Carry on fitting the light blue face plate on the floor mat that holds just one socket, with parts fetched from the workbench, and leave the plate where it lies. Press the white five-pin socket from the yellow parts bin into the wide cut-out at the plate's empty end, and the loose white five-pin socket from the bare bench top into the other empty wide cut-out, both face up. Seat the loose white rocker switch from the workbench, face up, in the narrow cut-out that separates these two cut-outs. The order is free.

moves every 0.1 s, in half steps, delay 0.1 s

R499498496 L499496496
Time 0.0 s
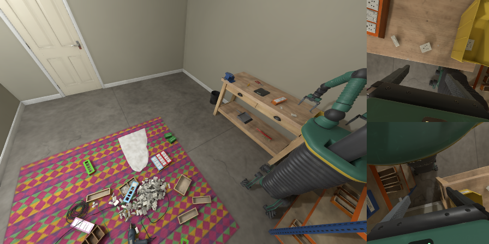C547 R890682417500600500449500586110e870572354 L856701511500600500551500414110e831581458

B500504503
L499496498 B500516512
B499531524
B498544533
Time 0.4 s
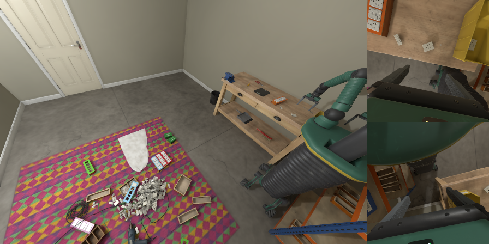C547 R887682423499600501446499584110e867572362 L849700516499600501554501416110e824581464

B498552539
B498556543
B497554542
B497548537
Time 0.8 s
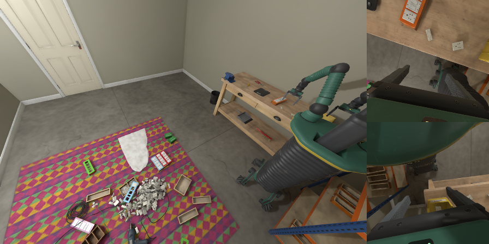C547 R863682454500600499435501576110e854572387 L813702541500600499565499424110e798581484

B498537530
B499523520
B500508508
hold
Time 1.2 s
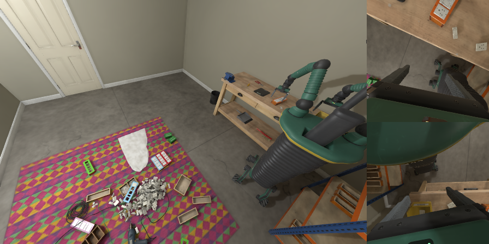C547 R850682466501600499431501572110e847572397 L796702550501600499569499428110e785580490

hold
hold
hold
hold
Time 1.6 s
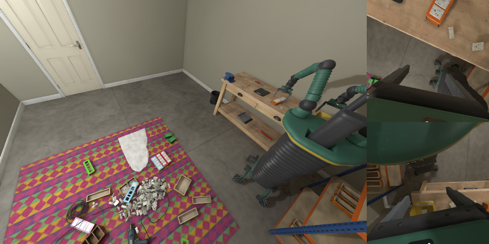C547 R854682463500600500431500572110e847572397 L799700547500600500569501428110e786580490

hold
hold
hold
hold
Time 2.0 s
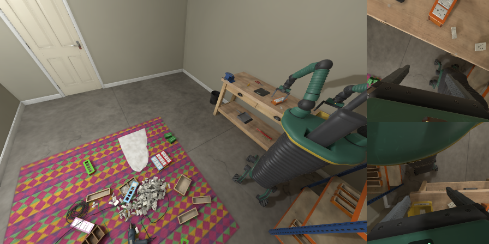C547 R852682465500600499431501572110e847572398 L797701549500600500569500428110e785581491

hold
R525508506500482500466 L517504500500516500466 B500500500
R549520519500462500500 L535512509500532500500
R570532530500454500500 L553520517500538500500
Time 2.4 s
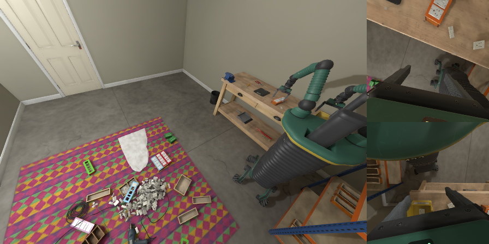C547 R857684466500600500422500562090e849573401 L801702549500600500561500420088e786582493

R582538534500456500500 L564524520500538500500
R591540534502456499500 L567526516500538500500
R590538532502454499500 L567524514502538499500
R589536530502454499500 L567522514502538499500
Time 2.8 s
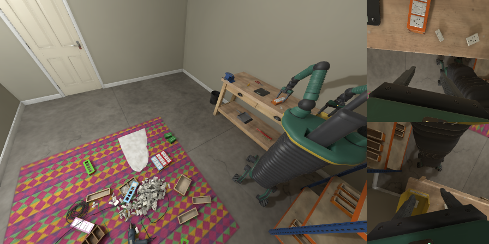C547 R875693474499600499406500533076e857578413 L815709553500600499536499407076e792588500

R588538532502456499500 L565522515502540499500
R589538534502456499500 L567522514502540499500
R589540534502454499500 L566524517502538499500
R588542532502454499500 L567524516502538499500
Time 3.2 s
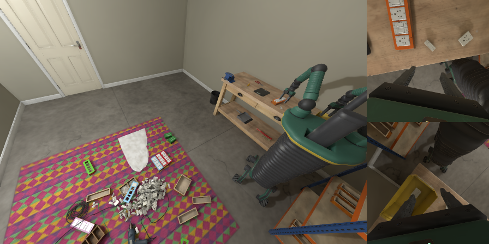C547 R894702481499600499400499500076e869587423 L829714557500600500507500400076e798595506

R584546532502456499500 L565526515502538499500
R569562526502456499500 L560532513501538497500
R549578519504454499500 L551542512499538498500
R527590510504454499500 L541552509502538499500
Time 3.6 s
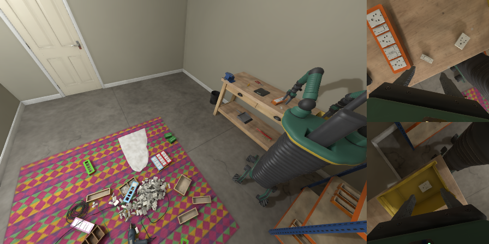C547 R909715487499600499405498467076e882600431 L842722561500600499479499402076e804605512

R510594503501458497500 L528558507502534499500
R500580500501474497500 L516552503502522499500
R497556499 L506540500
R497526497 L499520498
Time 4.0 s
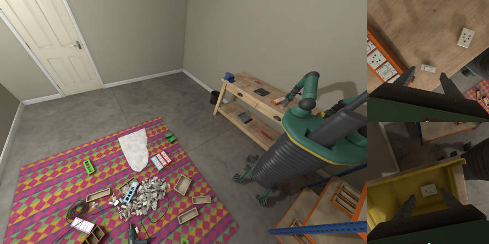C547 R911733488499600499414499449076e887611436 L847734562500600500462500407076e807615516

R497506497502500499500 L499502496
hold
hold
hold
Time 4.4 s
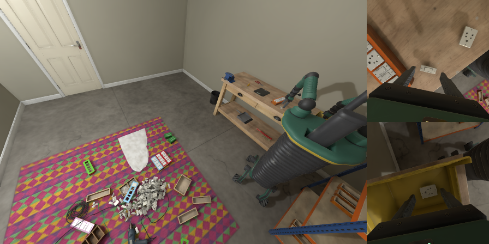C547 R911734488500600500414500449076e887611436 L846735562500600500463500407076e807615516

hold
hold
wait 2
R500494494 L498494494
L498492494
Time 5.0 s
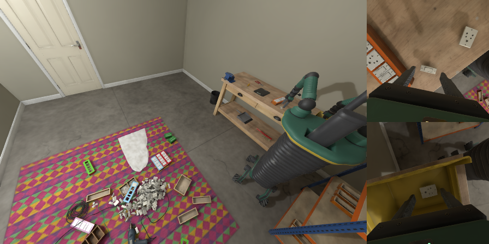C547 R911734488500600500414500449076e887611436 L846735562500600500463500407076e807615516

hold
R499496496
hold
hold
R497508497500498500500 L499506496
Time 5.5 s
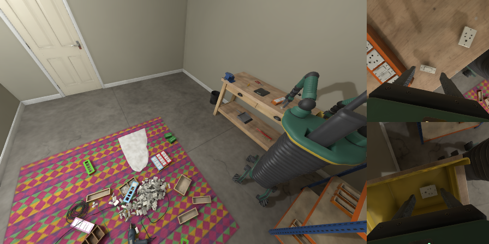C547 R911733487500600500414500449076e887611436 L846734562500600500463500407076e807614516

R495518498500496500500 L499518496500502500500
R497528497500494500500 L499528498
R497530499 L499532498
R499528498502498499500 L501528497
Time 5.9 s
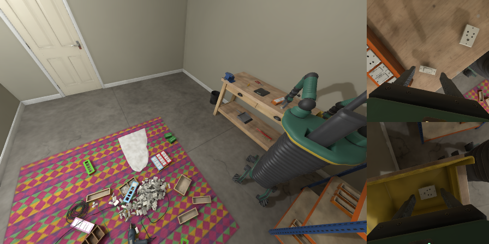C547 R910738487500600500416499446076e887614437 L846739562500600500462500408076e808618517

R499518498502498499500 L501520496
R499508496 L499508496
R499500496
hold
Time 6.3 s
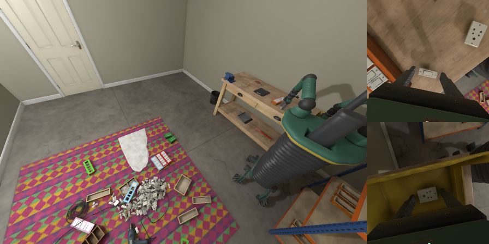C547 R910742488500600500416500446076e888616438 L846743562500600500462500408076e809620518

hold
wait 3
L501498497
R499498498500500500460 L501500497500500500460
R499498498500500500460 L501498496500500500460
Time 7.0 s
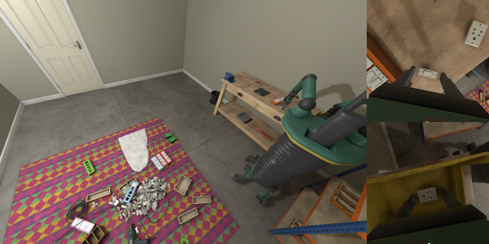C547 R910742488500600500416500446072e888616438 L846744561500600500462500407076e809621518

R501498497500500500460 L501496497500500500460
R501496496500500500460 L499496498500500500460
R499496496500500500490 L499496496500500500490
R499496498500500500490 L499496496500500500490
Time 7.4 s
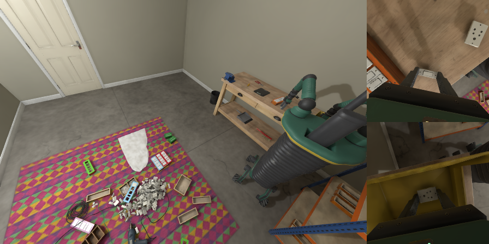C547 R910742487500600500416500446056e888616438 L846744561500600500462500407055e809621518

R499498498500500500490 L499496498500500500490
hold
hold
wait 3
R501478497 L501478497
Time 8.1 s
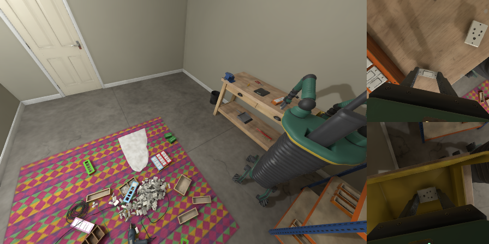C547 R910742488500600500416500446055e888616438 L846744561500600500462500407055e809621518

R501456497 L501456497
R499434496 L499432496
R498422494500498500500 L499418492
R501416496500486500500 L500414483500494500500
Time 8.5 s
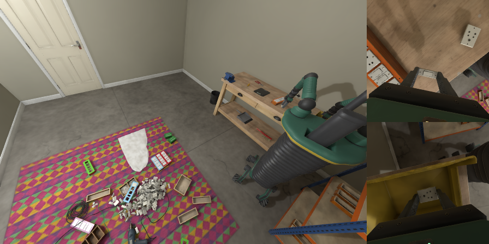C547 R910732488500600500416500446055e886608435 L846734562500600500462500407055e806612515

R501416496500474500500 L500420470500486500500
R502418489500468500500 L503430454500484500500
R503422480501466502500 L506440439500484500500
R507434461501466502500 L506450428498484501500
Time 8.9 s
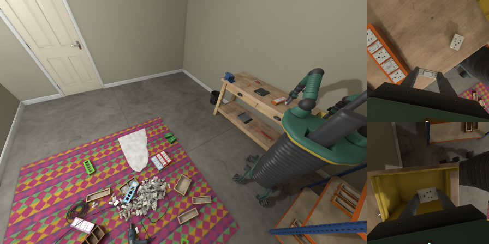C547 R910715486500600500428501431055e884599427 L847718555501600501471501404055e805599507

R510446444500468500500 L506458421498484501500
R511462430500468500500 L507462419498484501500
R512476421498466501500 L505462420500482500500
R513482419498466501500 L506464421500484500500
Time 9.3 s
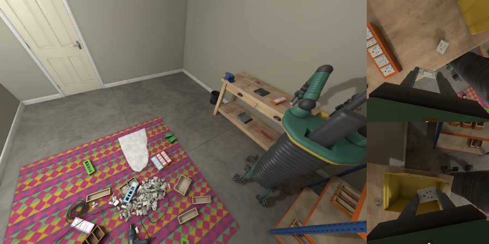C547 R912705474500600501447501415055e884590415 L848710539501600501483501401055e804589495

R512484421498468501500 L507466423498484501500
R513488434500468500500 L504470435498484501500
R509490452500468500500 L502476453498484501500
R503492473498480501500 L501486474
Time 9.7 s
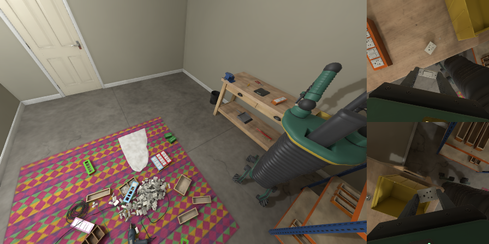C547 R915703459500600501469501405055e884585406 L849703524500600501495501400055e803583486

hold
L498500501500500500500
hold
hold
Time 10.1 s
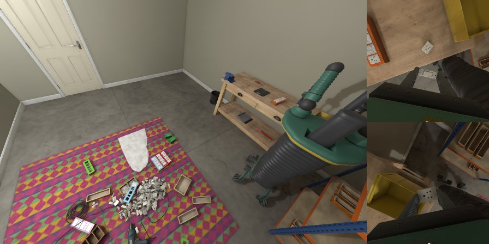C547 R915702458500600500475500403055e884585405 L849703522500600500498500400055e803582485

hold
B500501501
R499498498 B498506505
B496516512
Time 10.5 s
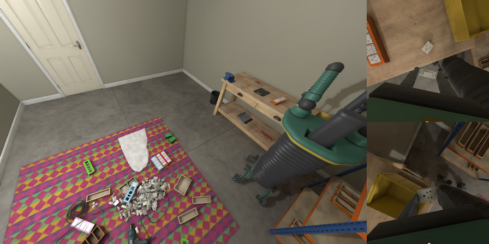C547 R915702458500600500475500403055e883585406 L849702522500600501498501400055e801582486

B493527520
B489537528
B486546535
B484553540
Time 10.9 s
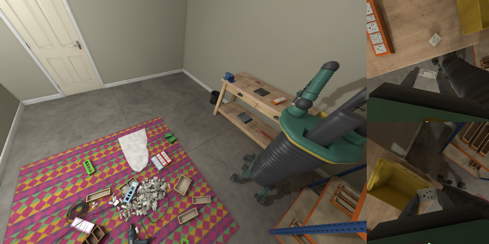C547 R900703472499600500482500402055e868585422 L829702532499600501505501400055e780582494

B482557544
B481559546
R500496494502500499500 B481560547
B482559546
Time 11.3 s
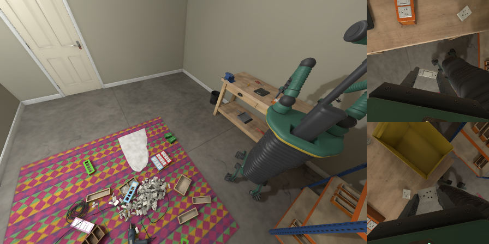C547 R864703499500600499496499400055e840585444 L785703548500600500519500402055e743582503

B483555543
B484550539
B486543534
R506500494501500502500 B490534527
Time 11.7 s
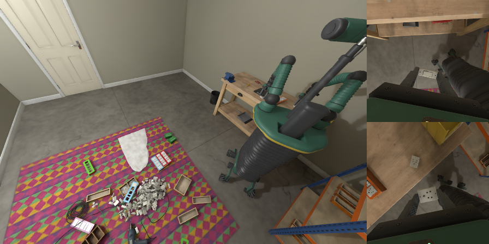C547 R828702518501600500509500400055e815585459 L744703557501600500531500405055e711582506

R511500494 B493524519
B496513510
B500504503
B504501502
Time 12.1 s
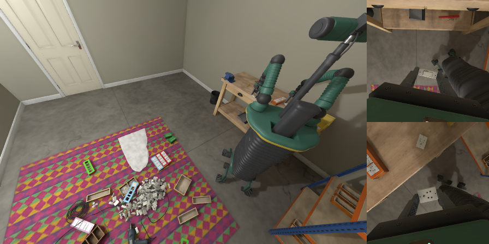C547 R814702524500600500514500401055e807585463 L728703559501600500536500407055e701582506

B507503504
B511507506
B515510509
B519512512
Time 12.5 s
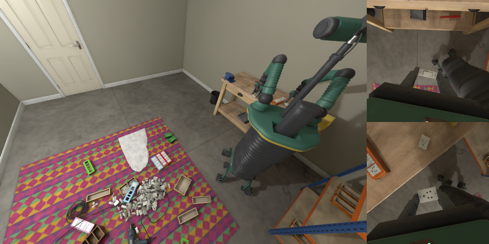C547 R815703528499600500515500401055e806585470 L729702562499600501537501407055e699582511

B522513514
B526515516
B529516518
B533518520
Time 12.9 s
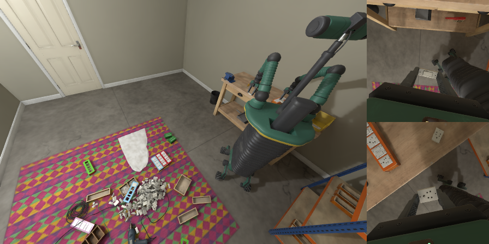C547 R808702546500600500520500402055e802585487 L720702574500600501542501409055e693582523

B536520523
B539523525
B541525526
B544527528
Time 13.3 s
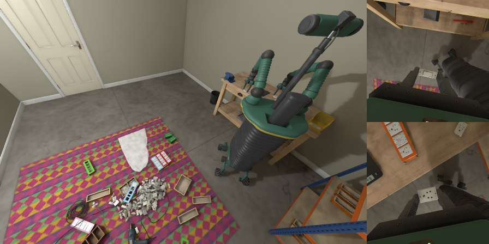C547 R798703570499600500527500404055e795585513 L708702592500600501548501412055e684582540

B547528530
B550529531
B552531532
B554533534
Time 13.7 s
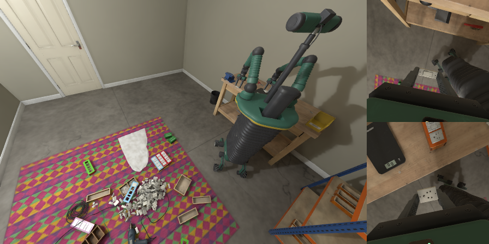C547 R780703601500600500536500407055e783585544 L689702615500600501557501418055e670582560

B556534535
B557534536
R495496498 B558535538
B560536538
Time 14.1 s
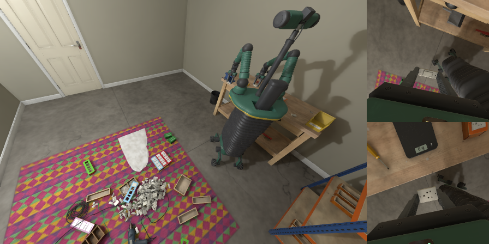C547 R757703635500600500547500411055e765585579 L664703638500600500565501424055e651582582

B561537538
B561537539
B562538540
B562538540
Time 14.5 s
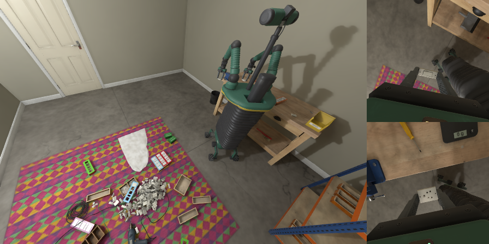C547 R727703669500600500557500418055e742585615 L635703661500600500574501433055e628582604

B562538539
B562538539
L499496496 B562538539
B561537539
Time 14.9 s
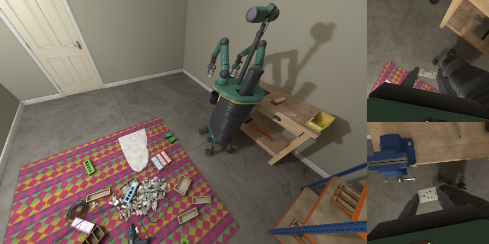C547 R692703699500600500567500426055e714585647 L602703680500600500582501443055e603582622

B560536538
B559535538
B558535537
B556534536
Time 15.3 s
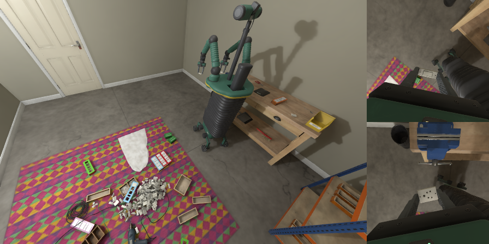C547 R656703724500600499575500434055e684585675 L568702694500600500588500453055e577582637

B554533534
B552532533
B550530532
B548528531
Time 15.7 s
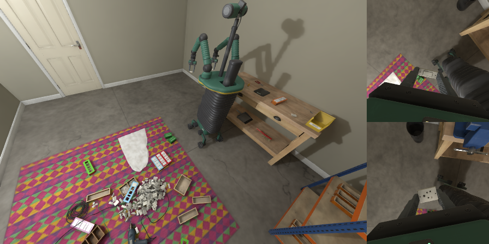C547 R620703742500600499582500443055e655585696 L536703703500600500593500463055e552582647

B546527529
B543526527
B540524525
B537522523
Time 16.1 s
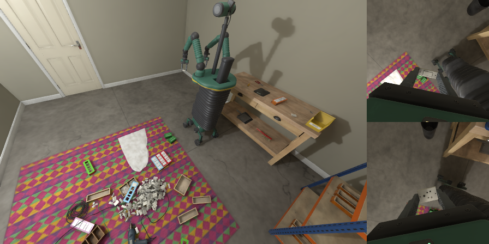C547 R590703755500600499587500450055e629585711 L510703708500600500596500471055e531582654

B534520521
B530517519
B527515517
B524514515
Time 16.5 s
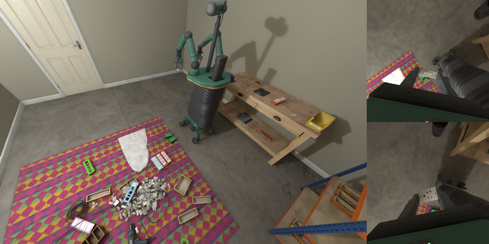C547 R567703762500600500590500456055e610585721 L490703710500600500597500477055e516582657

B520512513
B516509510
B513507508
B509505506
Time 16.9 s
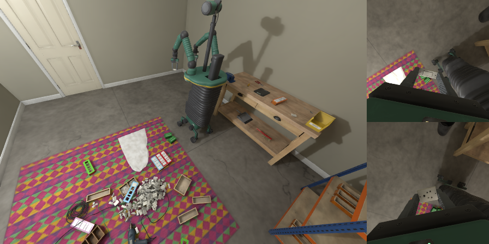C547 R553703765500600500591500459055e600585726 L479703711500600500598500481055e507582659

B505503503
hold
hold
hold
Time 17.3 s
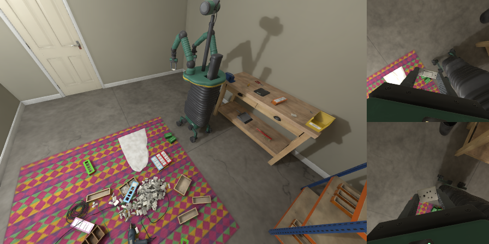C547 R551703766500600500592500460055e598585726 L476703711500600500598500482055e506582659

B501500501
B504500504
B508500508
B511500511
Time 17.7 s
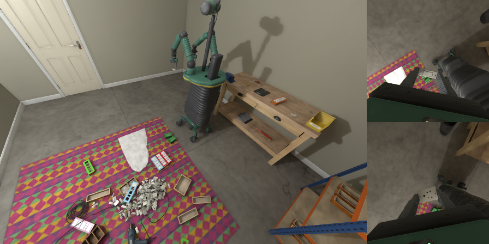C547 R550702766500600500592500461055e596585728 L476702711499600500598501482055e504582660

B514500514
B518500517
B521500520
B524499523
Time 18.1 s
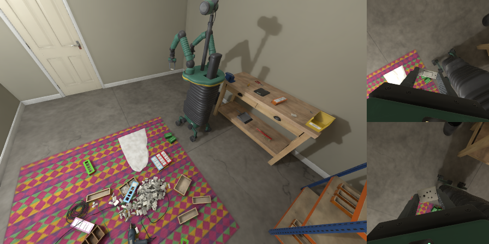C547 R540702770500600500594500465055e587585735 L468702712499600500599501487055e499582662

B527499526
B530500530
B533500533
B537500535
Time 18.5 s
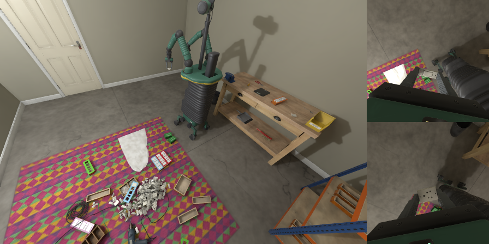C547 R522703777500600500596500473055e571585746 L456702712499600500600501496055e490582665

B540500538
B542501541
B544501544
B547501547
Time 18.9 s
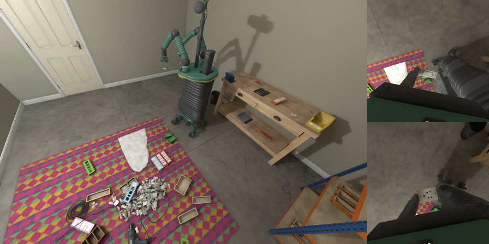C547 R495703783500600499599500485055e547585759 L438702711499600500600501508055e477582668

B550500549
B552501551
B554501553
B557501556
